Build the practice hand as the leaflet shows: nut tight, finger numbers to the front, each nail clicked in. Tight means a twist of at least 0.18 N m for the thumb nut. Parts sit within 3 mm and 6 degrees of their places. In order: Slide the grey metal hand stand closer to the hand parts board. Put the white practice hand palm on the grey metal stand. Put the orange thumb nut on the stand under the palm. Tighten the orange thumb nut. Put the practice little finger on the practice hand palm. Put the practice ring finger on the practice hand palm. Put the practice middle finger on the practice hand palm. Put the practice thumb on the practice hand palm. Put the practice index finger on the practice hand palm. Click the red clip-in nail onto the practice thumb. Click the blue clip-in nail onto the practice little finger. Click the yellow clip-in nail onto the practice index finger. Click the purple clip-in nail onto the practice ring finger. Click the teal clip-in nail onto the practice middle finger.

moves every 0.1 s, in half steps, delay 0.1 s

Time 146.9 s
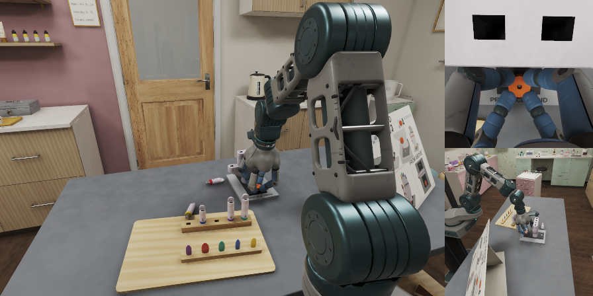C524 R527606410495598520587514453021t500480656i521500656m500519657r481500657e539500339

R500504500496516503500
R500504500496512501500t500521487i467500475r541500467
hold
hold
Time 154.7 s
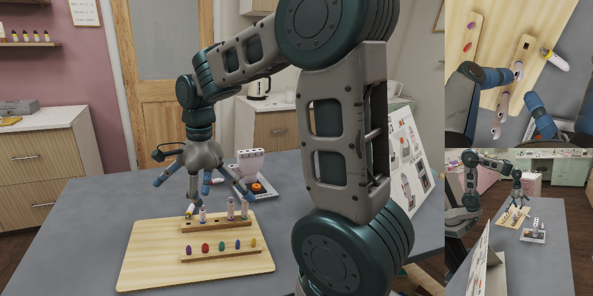C524 R486588371500600500526500597027t500477657i624500638m500523658r376500638e528495320

hold
R502500500500500500500
hold
R500502500
R500516500
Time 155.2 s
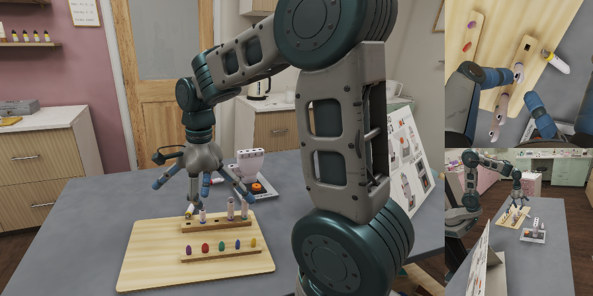C524 R486589371500600500524500597027t500477657i624500638m500523658r376500638e528495320

R500536502
R500544502
R502542500
R500524500500500500500
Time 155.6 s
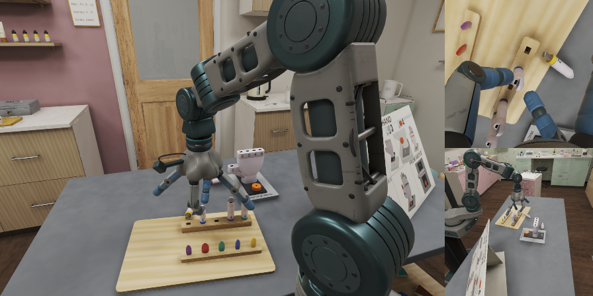C524 R486595371500600500524500597027t500477657i624500638m500523658r376500638e526496322

R500510500
hold
Rt500503500m500496500
Rt500505500m500495500
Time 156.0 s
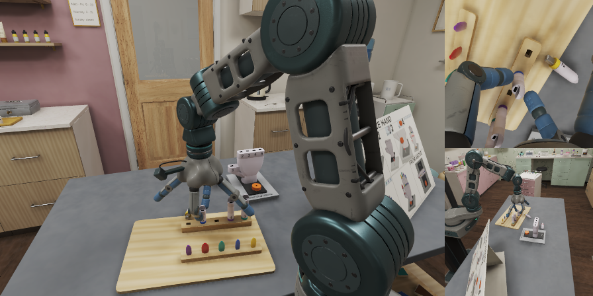C524 R486599371500600500524500597027t500477657i624500638m500523658r376500638e525496323

Rm500495500
Rt500505500m500495500
Rt500505500m500495500
Rt500503500m500494500
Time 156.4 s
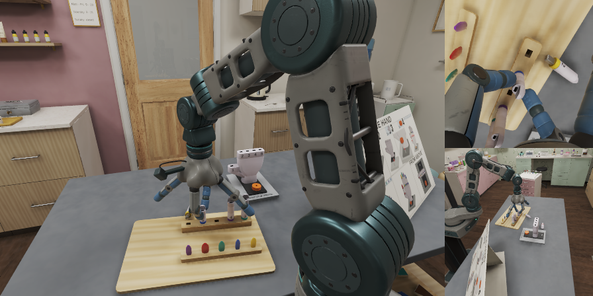C524 R486599371500600500524500597016t500483657i624500638m500518658r376500638e525496323

Rt500502498i499500501m500494497r501500501
Rt500506496i495500505m500489493r504500503
Rt500510494i493500506m500484490r506500505
Ri493500506m500486492r507500505
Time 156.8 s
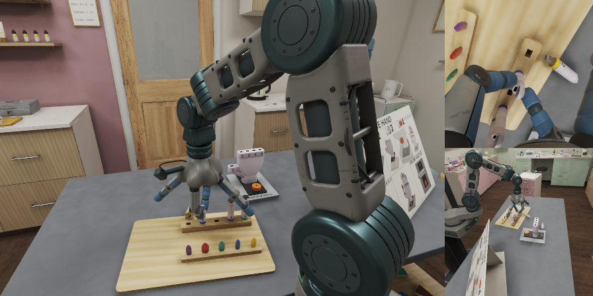C524 R486598371500600500524500597013t500484657i623500639m500515658r377500639e525496323

Ri493500505r507500505
Ri493500505r507500505
Ri493500505r506500504
Ri493500505m500485492r505500504
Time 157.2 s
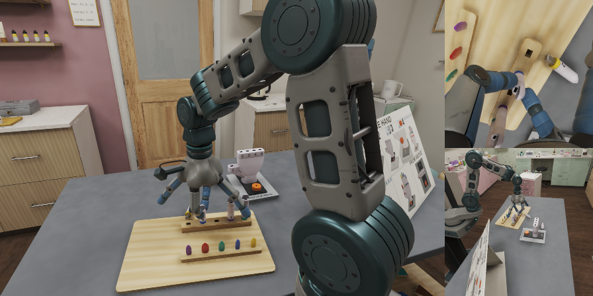C524 R486599371500600500524500597012t500485657i614500647m500515657r386500645e525496323

R500496500t500509496i493500505r505500504
R500488500i494500504r505500503
R500480500i497500501r507500504
R500474500i501500499r507500504
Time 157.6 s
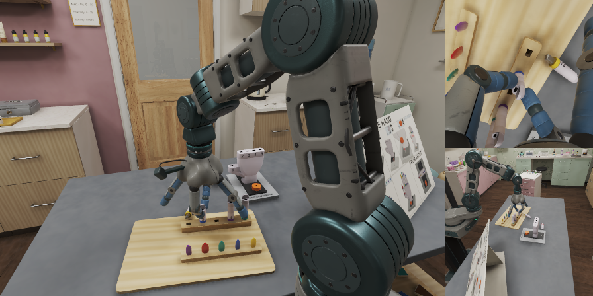C524 R486598371500600500524500597012t500484657i606500652m500515657r392500650e526496323

R500466500i499500500
R500458502i496500502r505500503
R505448503500498500500r505500503
R508436509i495500502
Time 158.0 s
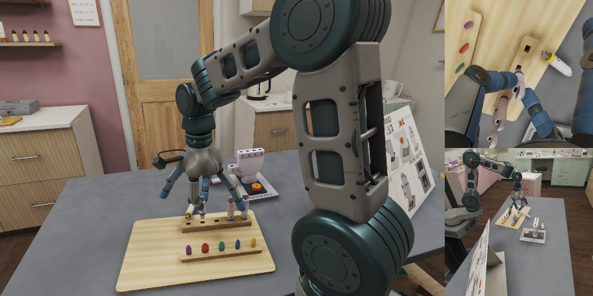C524 R486591371500600500524500597012t500484657i604500653m500515657r399500654e528495320

R514424520500496500500
R525418534i497500501
R536422548498496498500
R549434560
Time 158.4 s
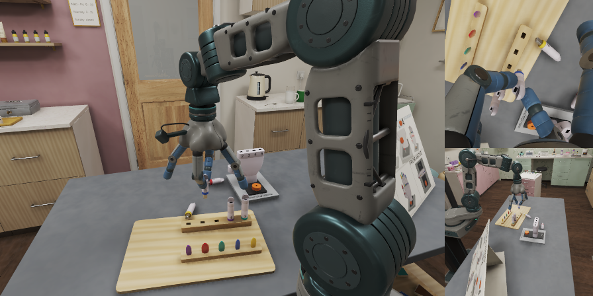C524 R489575375500600501522500598012t500484657i599500655m500515657r403500656e532494319

R555450571500496498500
R560466578500496500500
R563478581
R566490585500498500500
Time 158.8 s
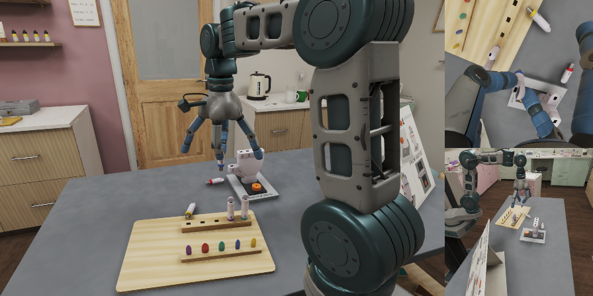C524 R500564389500600500519500598012t500484657i598500655m500515657r403500656e536495326

R568496584
R566500583500496500500
R566502583
R565504581502498500500
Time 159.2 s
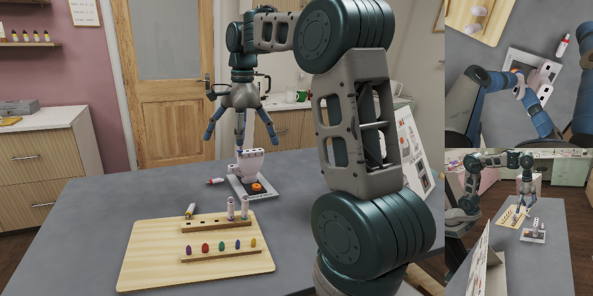C524 R514562406500600499517501599012t500484657i598500655m500515657r403500656e540499339

R560506576502498500500
R552506565
R542510555502498500500
R531512541
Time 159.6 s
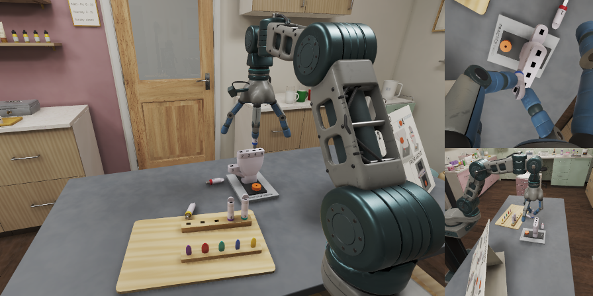C524 R526563422500600499515501599012t500484657i598500655m500515657r403500656e544506353

R522512526
hold
hold
hold
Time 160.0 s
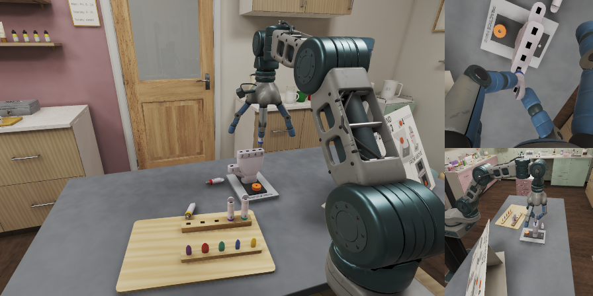C524 R531565428500600500515500599012t500484657i598500655m500515657r403500656e546509358

hold
hold
R500504500
R500506500
R500508500e491510506
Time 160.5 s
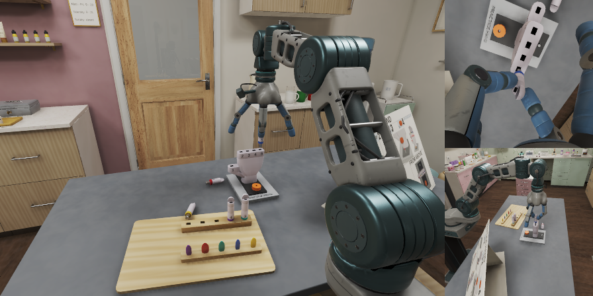C524 R531566428500600500515500599012t500484657i598500655m500515657r403500656e546509358

R500508500
R500508500
Re491508504
R502506500
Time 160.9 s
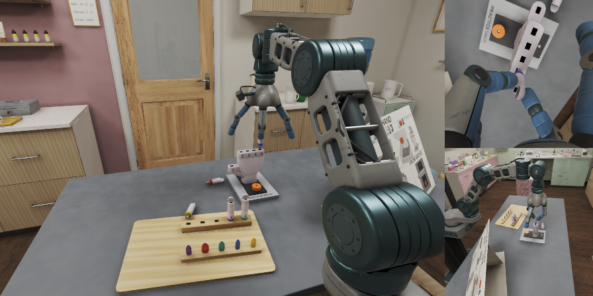C524 R531567428500600500515500599012t500484657i598500655m500515657r403500656e545510358

R500506500
R500508500
R500508500
R500510500
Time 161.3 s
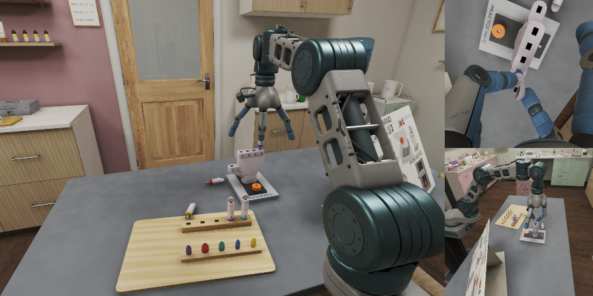C524 R531569428500600500515500599012t500484657i598500655m500515657r403500656e545510358

R500510498
R500510500
R500510500
Re469544508
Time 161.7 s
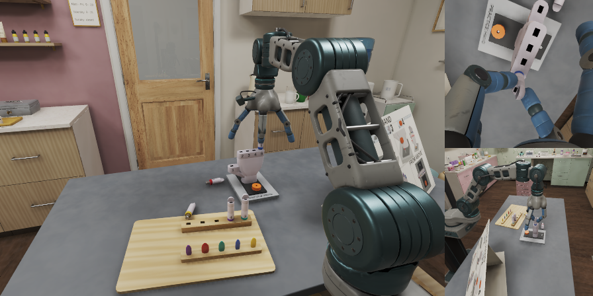C524 R531571428500600500515500599012t500484657i598500655m500515657r403500656e545510357

Re469544508
Re469546510
Re469546510
Re469546510
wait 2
Rt500506498m500491496
Rt500501499m500499499
Rt500498500m500502500
Rt500496500m500503500
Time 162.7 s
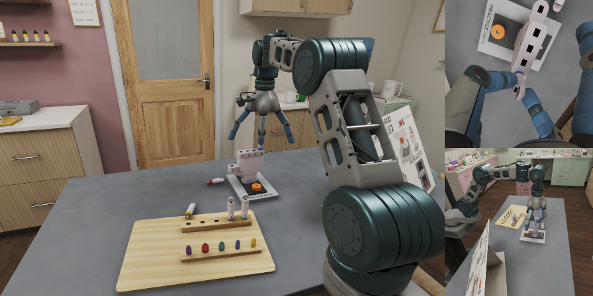C524 R531571428500600500515500599014t500484657i598500655m500516657r403500656e545510357

Rt500494500i505500498m500506500r495500498
Rt500495500i515500492m500506500r485500491
Ri518500489m500504500r482500489
Ri516500489r483500488
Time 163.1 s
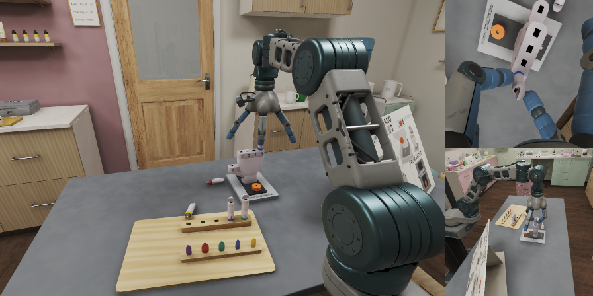C524 R531572428500600500515500599026t500478657i607500651m500522657r394500651e545510357

R500498500i512500490r487500490
R500490500i508500493
R500478500i505500496r495500496
R497462496
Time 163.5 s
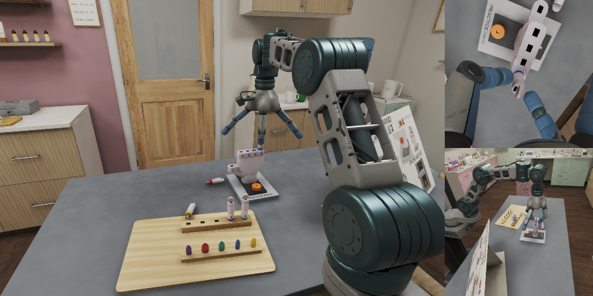C524 R531570428500600500515500599027t500477657i622500640m500523657r378500640e545510357

R494450489i502500499e510496500
R487438474500502500500r499500499
R480440453
R463456426500504500500
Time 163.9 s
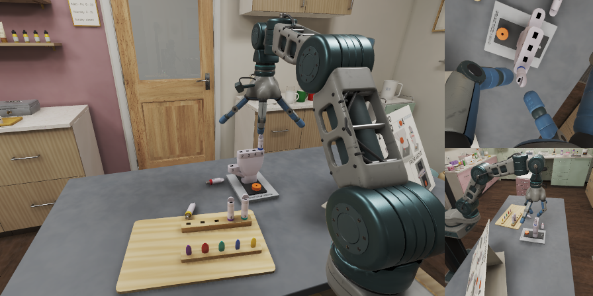C524 R530559424500600501516499599027t500477657i624500638m500523657r376500638e547509356

R452478405
R453494399498502500500
R454506401498504498500
R452516402
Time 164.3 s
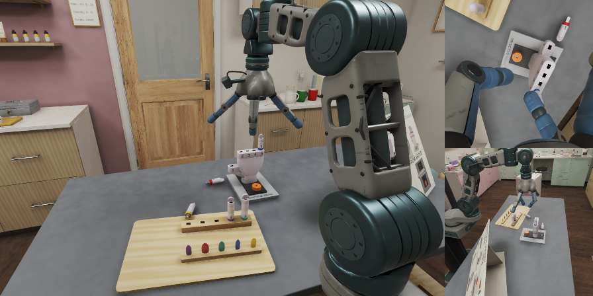C524 R520555405500600501518499598027t500477657i624500638m500523657r376500638e544499339

R452524402498504500500
R457536407498504500500
R460552414498504500500
R463568426
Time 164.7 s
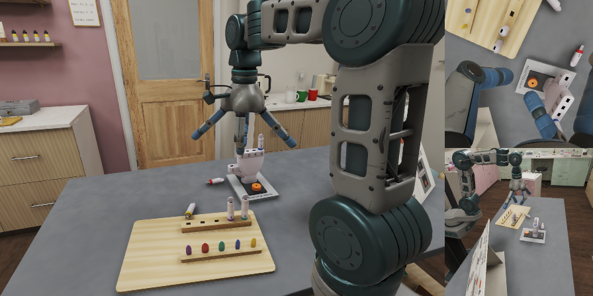C524 R511562385500600500521500598027t500477657i624500638m500523657r376500638e543494322

R470576441498502500500
R482578461500504500500
R491570477
R496556491
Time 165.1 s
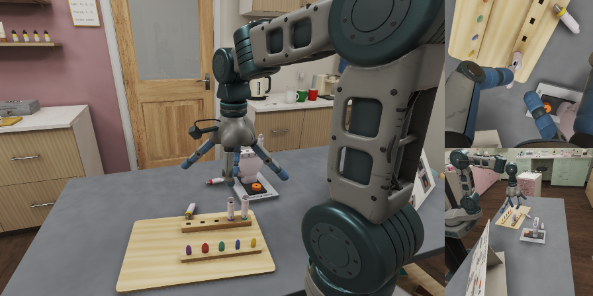C524 R505578374501600500523500597027t500477657i624500638m500523657r376500638e542493315

R499538496
R500520500
hold
hold
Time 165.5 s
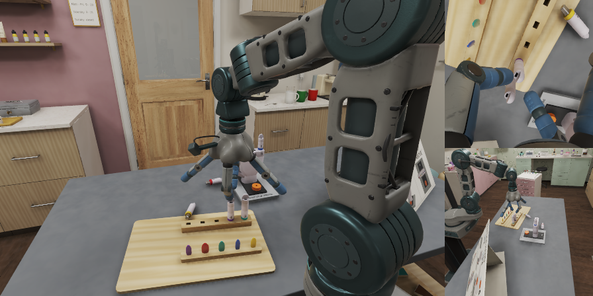C524 R505585373500600500523500597027t500477657i624500638m500523657r376500638e540494316

hold
hold
R500520500500502500500
R500542498
R500548498
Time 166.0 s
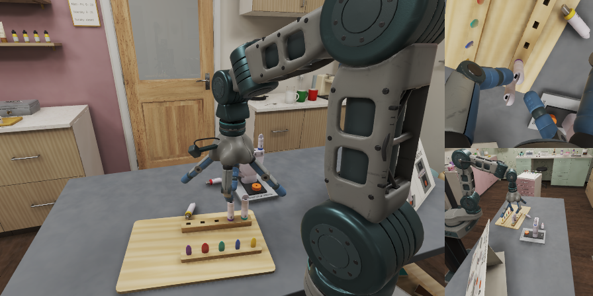C524 R505587373500600500524500597027t500477657i624500638m500523657r376500638e540494317

R500536500
R500520500
hold
hold
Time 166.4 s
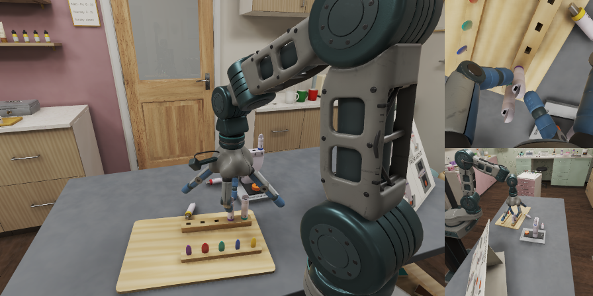C524 R505594373500600500524500597027t500477657i624500638m500523657r376500638e538494320

Rt500504500m500495500
hold
Rt500504500m500495500
Rt500504500m500495500
Rt500504500m500495500
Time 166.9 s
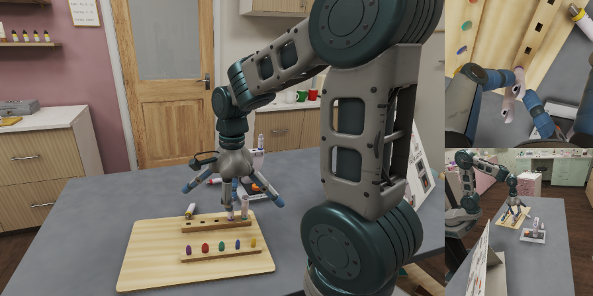C524 R505594373500600500524500597019t500481657i624500638m500519657r376500638e538494320

Rt500502500m500499500
Rt500502499i499500501m500494497r501500501
Rt500506496i496500503m500488493r504500503
Rt500509495i493500506m500484491r507500506
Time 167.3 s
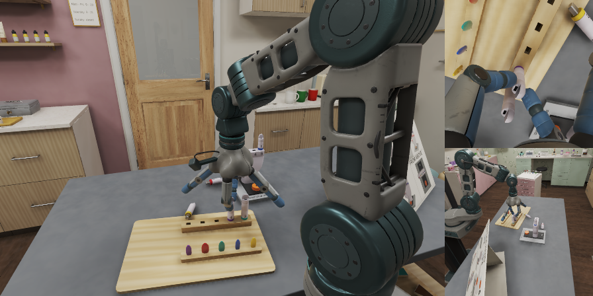C524 R505594373500600500524500597015t500483658i624500638m500517658r376500638e538494319

Ri493500506m500486492r507500506
Ri493500505m500486493r507500505
Ri493500505r507500505
Ri493500505r507500505
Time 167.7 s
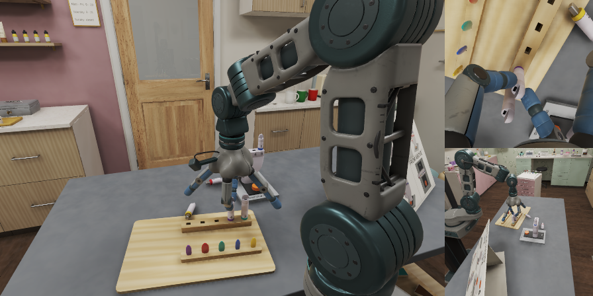C524 R505594373500600500524500597013t500483657i616500645m500515657r384500645e538494320

Ri493500505r507500505
R502496500i493500505r507500505
R502488500i493500504r507500504
R500478500
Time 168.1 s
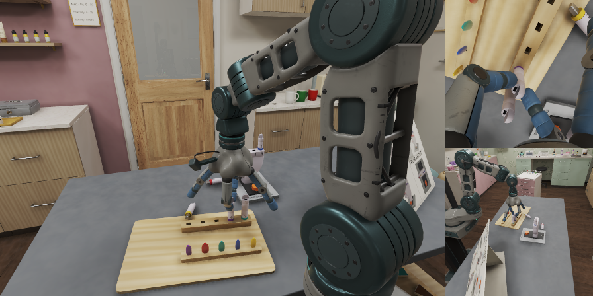C524 R505594373500600500524500597013t500484657i608500651m500515657r392500651e538494319

R500472500
R500464502i496500502r504500502
R500454502498498500500i495500502r504500502
R503438505
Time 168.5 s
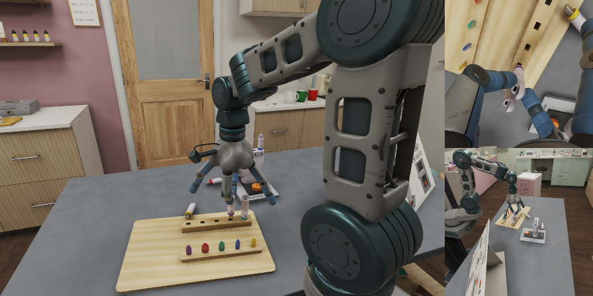C524 R505588373500600500524500597013t500484657i602500654m500515657r398500654e540494317

R505422513500496500500i497500501r503500501
R512412528500494500500
R517410545500494500500
R526420566500494498500
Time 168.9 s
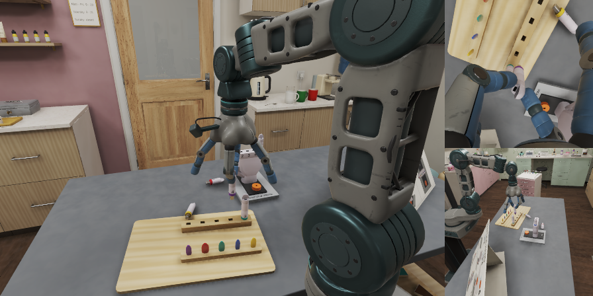C524 R506572376500600500521500598013t500484657i598500655m500515657r402500655e542493315

R533438585500494498500
R538460598498494500500
R542480606500494500500
R544494609500494500500
